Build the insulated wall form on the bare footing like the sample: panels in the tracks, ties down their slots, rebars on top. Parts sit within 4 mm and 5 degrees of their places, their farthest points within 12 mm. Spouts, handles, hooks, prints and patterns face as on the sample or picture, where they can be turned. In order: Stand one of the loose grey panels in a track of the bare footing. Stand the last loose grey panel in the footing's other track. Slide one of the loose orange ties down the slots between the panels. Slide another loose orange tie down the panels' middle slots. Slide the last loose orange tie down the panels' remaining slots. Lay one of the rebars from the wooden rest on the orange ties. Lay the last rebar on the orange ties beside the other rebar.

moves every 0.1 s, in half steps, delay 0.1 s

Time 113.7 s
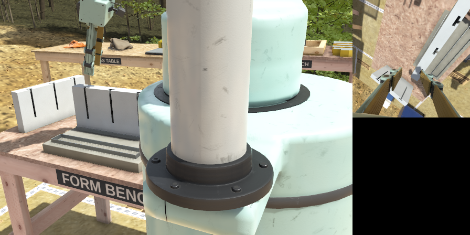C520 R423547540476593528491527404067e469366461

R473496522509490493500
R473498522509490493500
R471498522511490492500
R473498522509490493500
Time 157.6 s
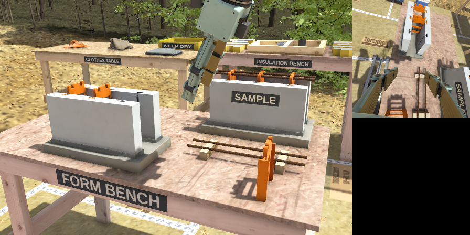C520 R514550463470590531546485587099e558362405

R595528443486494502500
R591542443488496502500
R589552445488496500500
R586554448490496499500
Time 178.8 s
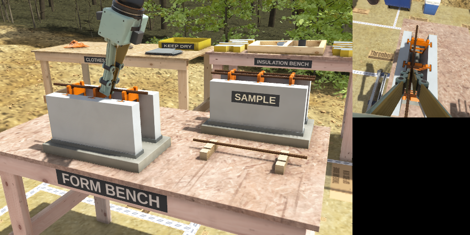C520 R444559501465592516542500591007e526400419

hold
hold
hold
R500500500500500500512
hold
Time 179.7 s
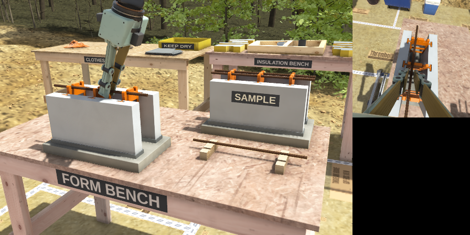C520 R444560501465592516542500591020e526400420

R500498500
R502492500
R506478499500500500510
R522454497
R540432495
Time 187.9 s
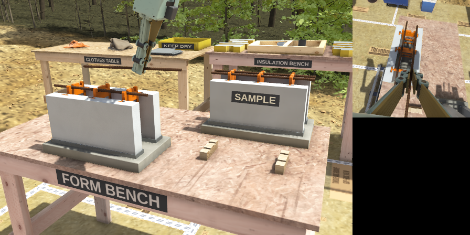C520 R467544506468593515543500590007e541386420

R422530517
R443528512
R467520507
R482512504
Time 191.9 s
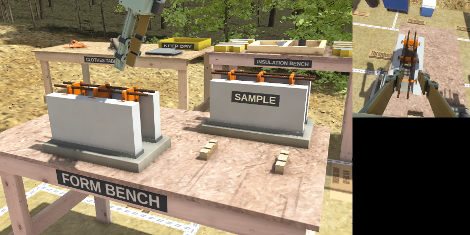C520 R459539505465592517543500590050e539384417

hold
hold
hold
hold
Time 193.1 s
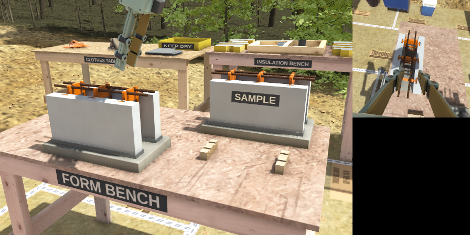C520 R460538505466592516543500590050e539384417

done
